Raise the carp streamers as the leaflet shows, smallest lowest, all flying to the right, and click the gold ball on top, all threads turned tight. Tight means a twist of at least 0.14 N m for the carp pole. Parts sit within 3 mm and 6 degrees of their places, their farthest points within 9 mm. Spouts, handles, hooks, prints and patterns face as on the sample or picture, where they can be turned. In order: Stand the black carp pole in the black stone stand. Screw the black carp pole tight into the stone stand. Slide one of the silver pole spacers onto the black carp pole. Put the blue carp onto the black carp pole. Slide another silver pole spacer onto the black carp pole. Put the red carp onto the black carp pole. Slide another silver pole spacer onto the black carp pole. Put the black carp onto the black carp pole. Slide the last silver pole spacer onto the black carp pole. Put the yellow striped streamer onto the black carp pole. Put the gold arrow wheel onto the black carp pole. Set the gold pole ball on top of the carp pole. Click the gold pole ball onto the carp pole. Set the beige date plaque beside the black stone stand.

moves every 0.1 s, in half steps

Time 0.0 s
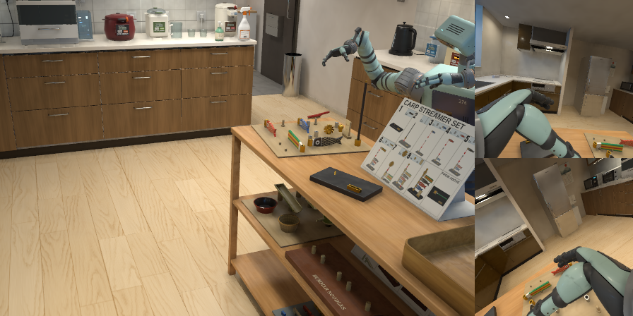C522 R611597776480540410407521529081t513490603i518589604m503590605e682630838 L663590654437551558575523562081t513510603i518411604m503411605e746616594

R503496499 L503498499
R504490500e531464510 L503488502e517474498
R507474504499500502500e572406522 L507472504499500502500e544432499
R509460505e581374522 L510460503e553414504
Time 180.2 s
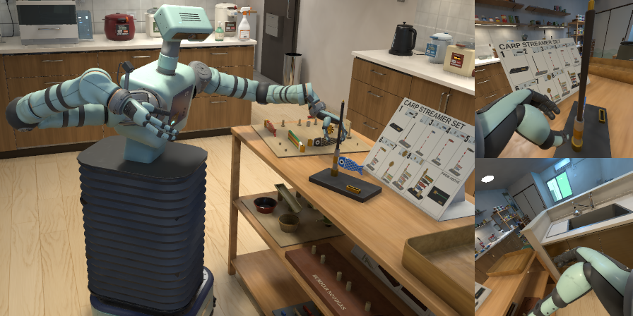C522 R464590534585540535529521406081t513490603i518589604m503590605e359599571 L592641653501576435400500497030t513482604i520440605m505439605e533626745

Le483580456
L497498501e481580448
Le477574439
Le474568431
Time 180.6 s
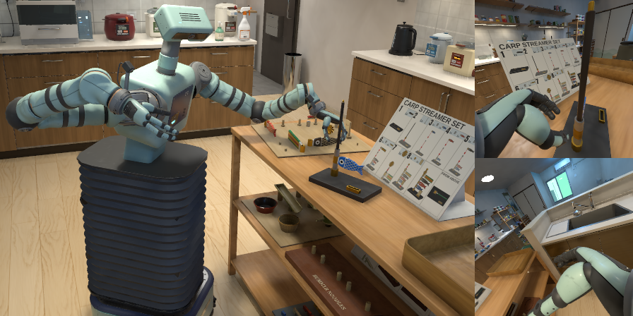C522 R464590534585540535529521406081t513490603i518589604m503590605e359599571 L592641653501576435400499497030t513482604i520440605m505439605e529643734

L499498502e472558427
Le482534451
hold
hold
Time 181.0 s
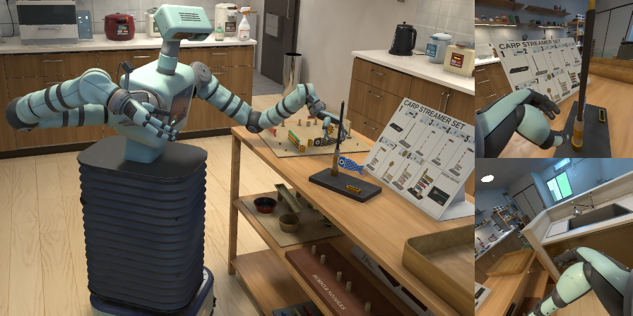C522 R464590534585540535529521407081t513490603i518589604m503590605e359599571 L592641653501576435400499497030t513482604i520440605m505439605e525651724

L496496516500502500500t500501500i500499500m500499500
L491496532500504500500
L487494557500508500500
L481494579498514499500
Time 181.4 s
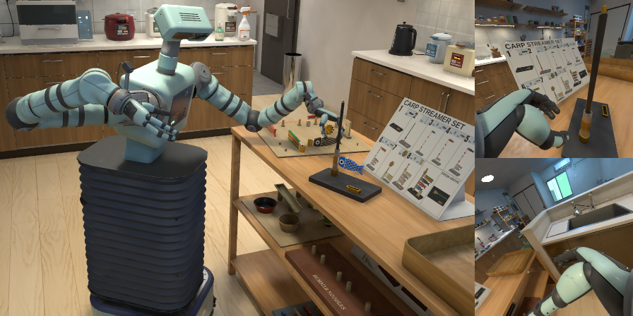C522 R464590534585539535529521407081t513490603i518589604m503590605e359599571 L590641662498576436400500502031t513482604i520439605m505438605e524652730

L475494594497516501500
L470494600497516501500
L464496601497514501500e464510574
L458500600497512501500e457510570
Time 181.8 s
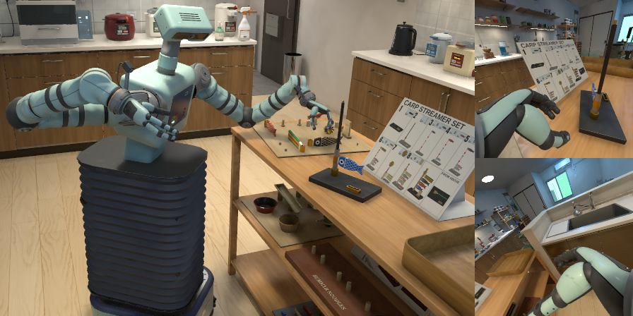C522 R464590535585540535529521407081t513490603i518589604m503590605e359599571 L583640684492575434401500513031t513483604i520439605m505438605e517654747

L456500599497512501500e451506571
L455502598497510501500e446504568
L451504596496508503500e440506563
L449504595496506503500e438504557
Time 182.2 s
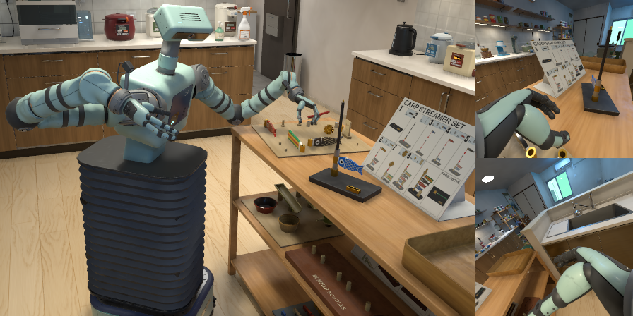C522 R464590535585539535529521407081t513490603i518589604m503590605e359599570 L573641705487573433402500519031t513483604i520439605m505438605e505655762

L449508595496504503500e432506552
L449510595496502503500e429506545
L449510595496498503500e428506540
L449512595496496503500e426506534
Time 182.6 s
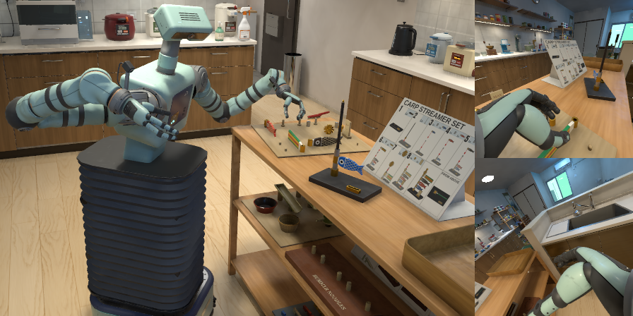C522 R464590535585540535529521407081t513490603i518589604m503590605e359599570 L561644726487571431402500518031t513483604i520439605m505438605e489657772

L451514596496494503500e427506528
L451516596495492502500e428504522
L453518597496490500500e429504516
L455518598497488501500e436504512
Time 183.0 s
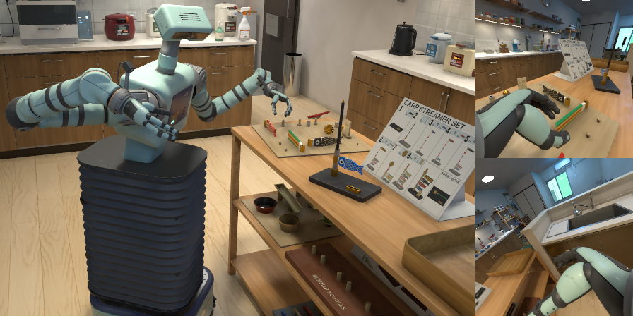C522 R464590535585540535529521407081t513490603i518589604m503590605e359599570 L553647744491569428401500513031t513483604i520439605m505438605e473658776

L457520598496484503500e441502508
L459522598496482503500e445502504
L461522599497482501500e453500502
L463524599497480501500e462502499
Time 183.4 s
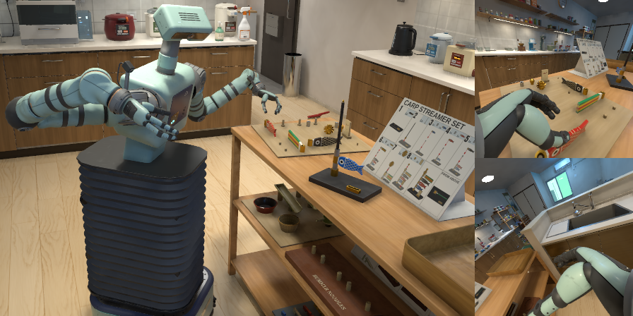C522 R464590535585540535529521407081t513490603i518589604m503590605e359599570 L543653768501567426400500498031t513483604i520439605m505438605e461659777

L469522593497480501500
L474520579497482501500
L482516557499486502500
L488510534500490500500
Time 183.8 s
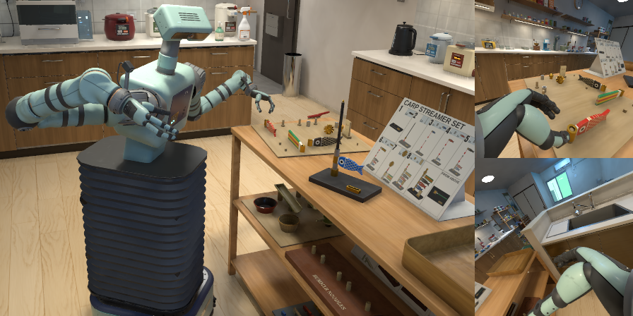C522 R464590535585540535529521406081t513490603i518589604m503590605e359599570 L538657783510566425401499486031t513483604i520439605m505438605e456658778

L493502517
hold
L500498500
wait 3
L499496497
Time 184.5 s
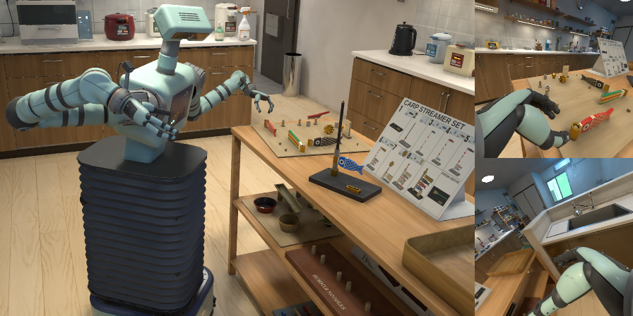C522 R464590535585540535529521406081t513490603i518589604m503590605e359599570 L538657785511566425401500485031t513483604i520439605m505438605e455659777

hold
L499498497
hold
hold
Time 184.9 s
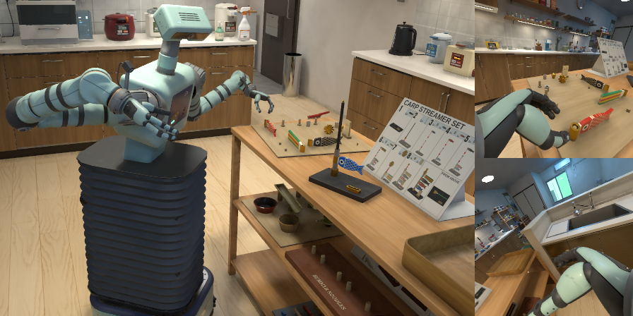C522 R464590535585540535529521406081t513490603i518589604m503590605e359599570 L538657784511566425401500485031t513483604i520439605m505438605e455659777

hold
L501504494
L502514485
L504524472500502500500e505526475
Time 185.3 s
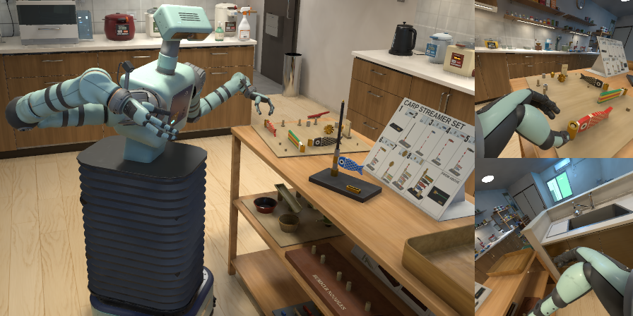C522 R464590535585540535529521406081t513490603i518589604m503590605e359599570 L539660782511566425401500485031t513483604i520439605m505438605e455660776

L508532465
L507530467
L505522475
L503516483
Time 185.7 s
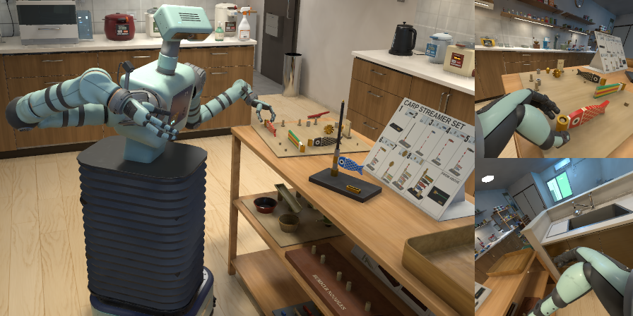C522 R464590535585540535529521406081t513490603i518589604m503590605e359599570 L540666776510566425401500486031t513483604i520439605m505438605e456666770

L501510487
L499504493
hold
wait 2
L499498502
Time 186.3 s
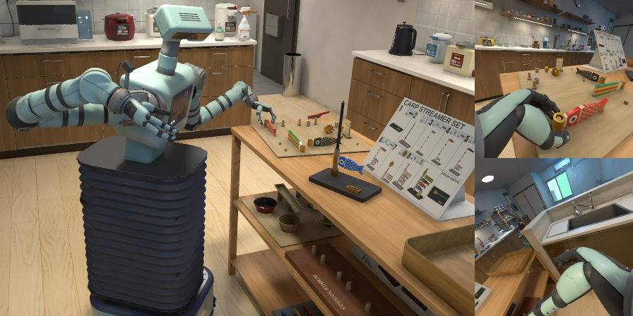C522 R464590535585540535529521406081t513490603i518589604m503590605e359599570 L540668774510566425401500486031t513483604i520439605m505438605e456667769

L499500502t500498500i500502500m500503500
Lt500495500i500504500m500505500
hold
Lt500496500i500504500m500505500
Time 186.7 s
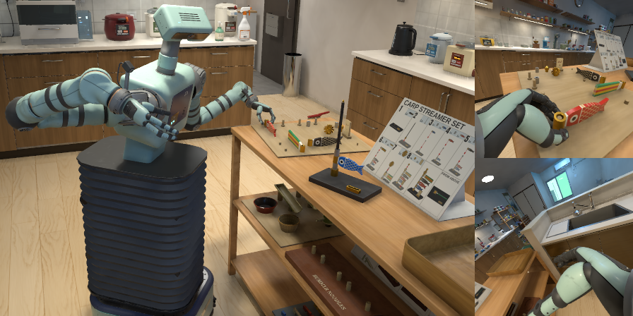C522 R464590535585540535529521406081t513490603i518589604m503590605e359599570 L540668774510566425401500486023t513478604i520442605m505443605e456667769

Lt500497500i500504500m500505500
Lt500497500i500504500m500505500
Lt500497500i500504500m500505500
Lt500501500i500504500m501500500
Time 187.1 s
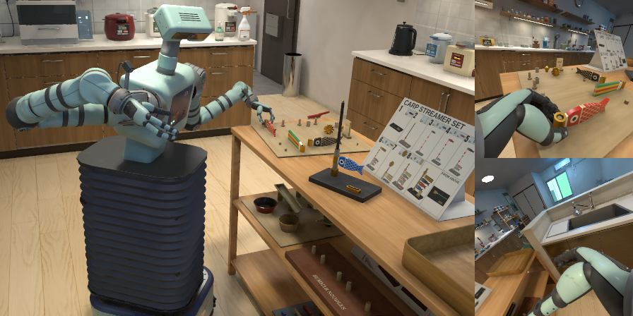C522 R464590535585540535529521406081t513490603i518589604m503590605e359599570 L540668774510566425401500486017t513476604i520447605m505447606e456667769

Li500504500
Lt500496500i500501500m500503499
Lt501491498i500503499m499506498
Lt501490498
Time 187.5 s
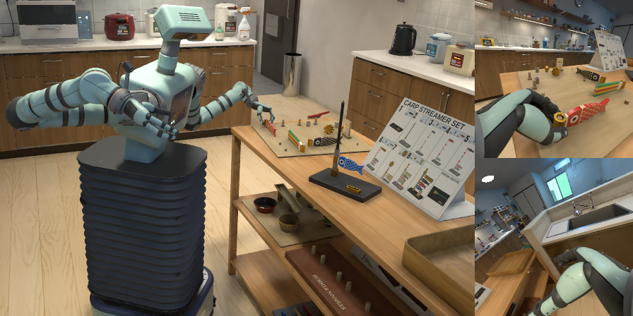C522 R464590535585540535529521406081t513490603i518589604m503590605e359599570 L540668774510566425401500486015t513476604i520448605m505448605e456667769

Li499504498m500505498
Lt500490497i499505498m500506498
hold
hold
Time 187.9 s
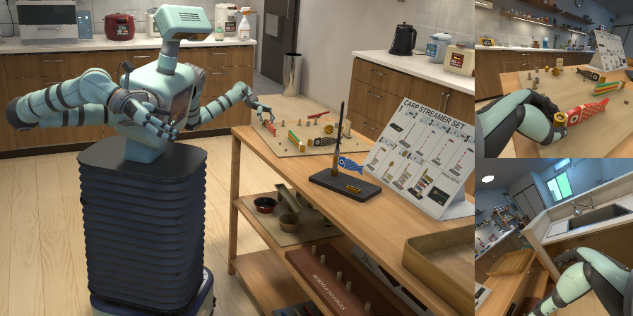C522 R464590535585540535529521406081t513490603i518589604m503590605e359599570 L540668774510566425401500486015t513475604i520448605m505448605e456667769

L498486499t501486496i499507498m500508497
L498472499t501485496m500509497
L498456499e504484518
L498444499t502485495i499508498m499509496e503480523
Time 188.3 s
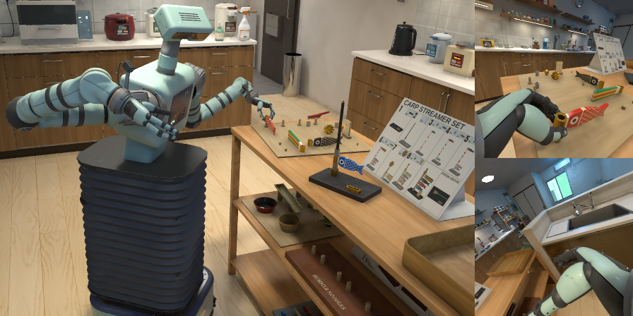C522 R464590535585540535529521406081t513490603i518589604m503590605e359599570 L540661774510566425401500486014t512475604i520448605m506448606e456665771

L498450499t502484495
L499466502498500499500t502483494m499510496
L499482502t502481494i498509497
hold
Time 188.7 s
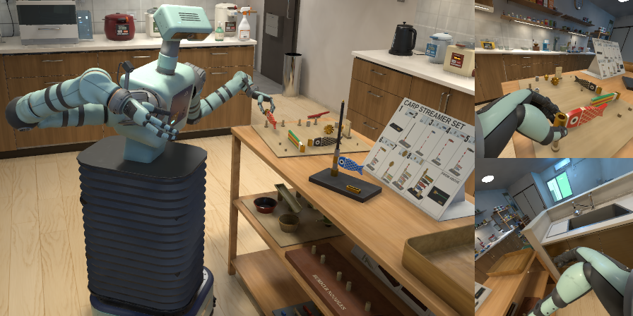C522 R464590535585540535529521406081t513490603i518589604m503590605e359599570 L540656774510566425401500486014t513475604i520448605m505449605e455661775

hold
hold
L504490489
L512482475498498499500
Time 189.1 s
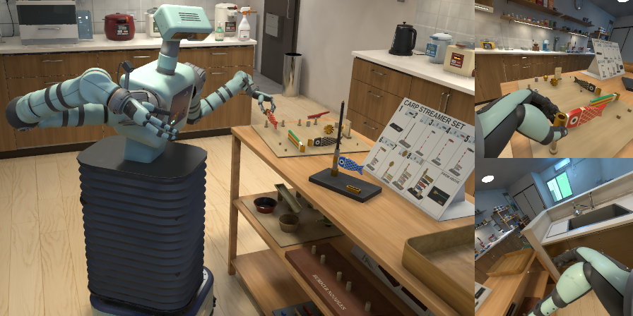C522 R464590535585540535529521406081t513490603i518589604m503590605e359599570 L541654773511565425401500486014t513475605i520448605m505449605e456661775

L524472456496496500500
L535462437496494500500e527508492
L542456425495492497500e535510490
L545454420494490499500e542506491
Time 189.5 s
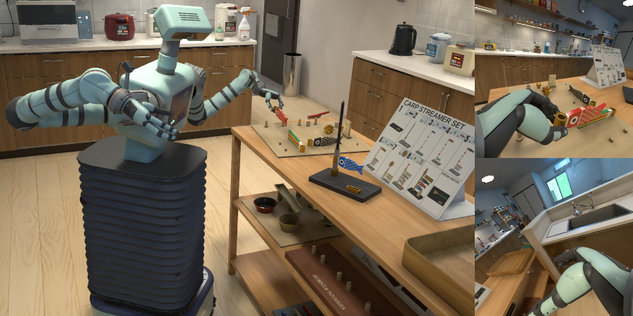C522 R464590535585540535529521406081t513490603i518589604m503590605e359599570 L550647758515563424402500481014t513475605i520448605m505449605e461663774

L547454419494490499500e550504493
L549454420493490496500e557500493
L551454421493490496500t500482494e560498490
L551454421492488498500e567494487
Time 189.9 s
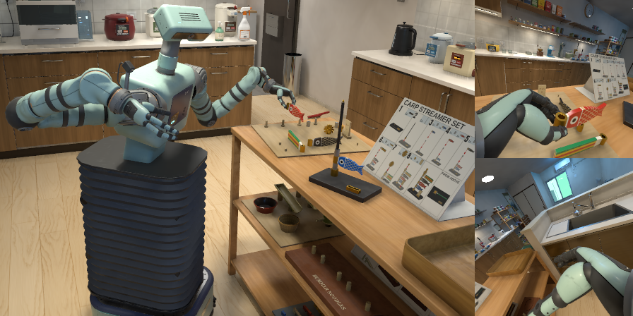C522 R464590535585540535529521406081t513490603i518589604m503590605e359599570 L561637740522559422404500473014t513475605i520448605m505449605e473662772

L553456422492488498500e571492483
L553456422495490497500e578490479
L553456422495490497500e581488474
L552456419495488497500e580486467
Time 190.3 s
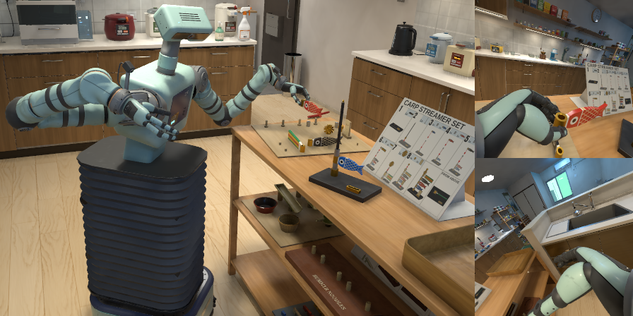C522 R464590535585540535529521406081t513490603i518589604m503590605e359599570 L572629725528556422406500466014t512475605i520448605m505449606e490660768

L550456418495488497500e580482460
L549456420496488495500e579480452
L547456419496488495500e578478447
L545456415495488497500e577474440
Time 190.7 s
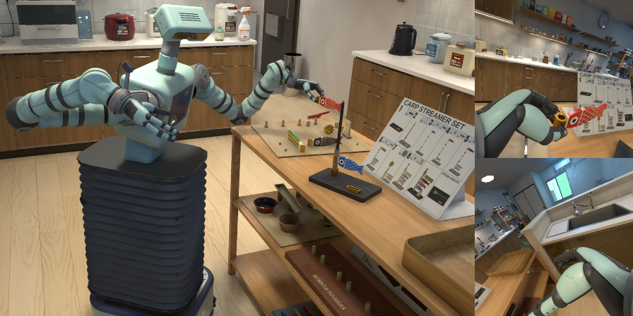C522 R464590535585540535529521406081t513490603i518589604m503590605e359599570 L585619704537552423410501457014t512475605i520448605m505449606e508655758

L541456413497488498500e572472432
L537456413499488497500e569468426
L529454411499490497500
L523452410498490499500
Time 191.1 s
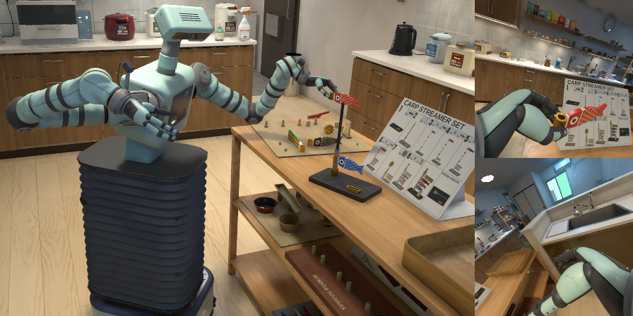C522 R464590534585540535529521406081t513490603i518589604m503590605e359599571 L593609684544551426414501450014t512475604i520448605m505449606e523648743

L515450408500490500500
L507452405503492499500
L495452406503494499500
L484452409504494500500
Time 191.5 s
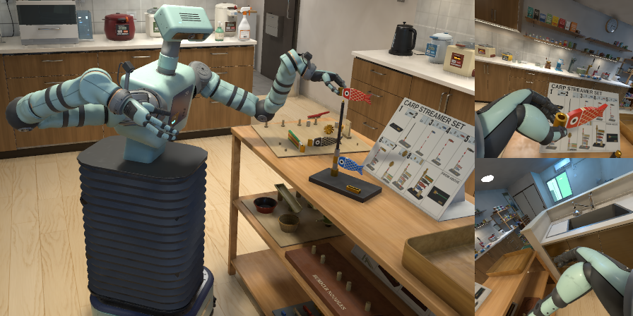C522 R464590534585540535529521406081t513490603i518589604m503590605e359599571 L595599663548552430417502445014t512475604i520448605m505449606e533638723

L476454416506494501500
L473458425503496502500
L477468446503498502500
L484480471e502478471
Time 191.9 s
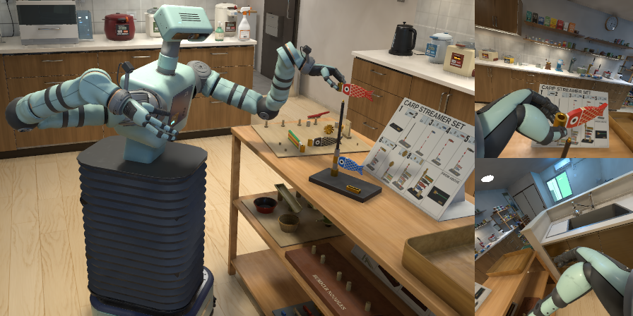C522 R464590534585540535529521407081t513490603i518589604m503590605e359599571 L590592648549556433418503442014t512475604i520448605m505449606e535630705

L492490489
hold
L498496503
hold
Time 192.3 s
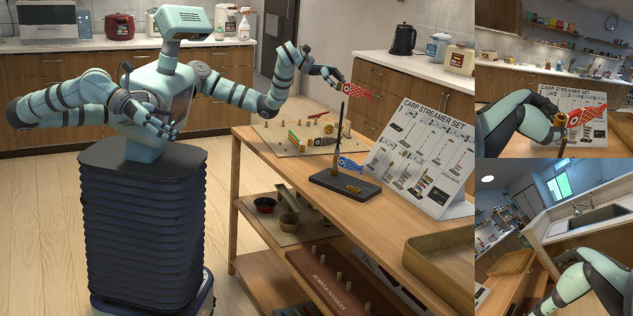C522 R464590534585540535529521406081t513490603i518589604m503590605e359599571 L589591647549556433418503442014t512475604i520448605m505449606e535629704

hold
hold
L497496505
hold
L497498505
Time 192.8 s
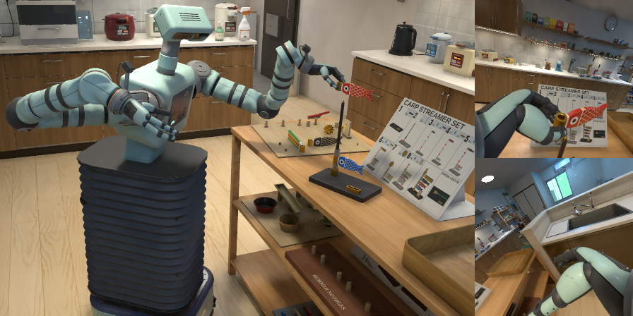C522 R464590534585540535529521407081t513490603i518589604m503590605e359599571 L589591647549556433418503442014t512475604i520448605m505449606e535629704

hold
hold
L506504494
L511512483
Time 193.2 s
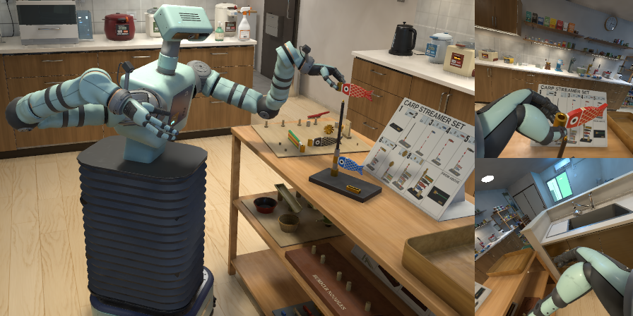C522 R464590534585540535529521407081t513490603i518589604m503590605e359599571 L590592647549556433418503442014t512475604i520448605m505449606e535629704

L512520482
L511524483499500502500
L506524490
L501522498
